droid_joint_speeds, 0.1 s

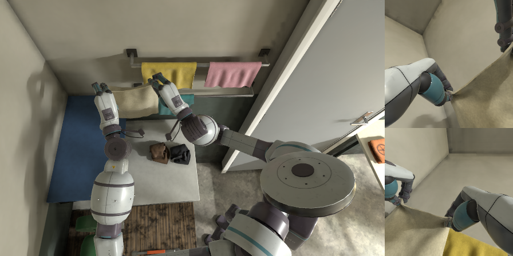R joints 70 5 -36 126 -39 -80 32, 700 -26 1499, 94 -21 -26, 25 -6 97, 0, tips 20 47 154, 27 65 155, 6 62 153. L joints 90 50 -55 110 -3 -27 78, 825 123 1499, 87 -43 -26, -24 12 -96, 0, tips 16 -44 153, 26 -63 155, 5 -61 155. Torso joints 525. Base. Camera 248 389 2227, 24 -43 -87, -78 -62 8

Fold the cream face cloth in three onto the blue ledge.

[0.23, 0.15, -0.23, -0.24, 0.05, -0.08, 0.35, 1.00, 0.000, 0.000, 0.000, 0.000, 0.000, 0.000, 0.000, 0.000, 0.000, 0.03, -0.03, -0.02, -0.28, 0.02, 0.28, 0.00, 1.00, 0.000, 0.000, 0.000, 0.000, 0.000, 0.000, 0.000, 0.000, 0.000, 0.001, 0.000, 0.000, 0.00]
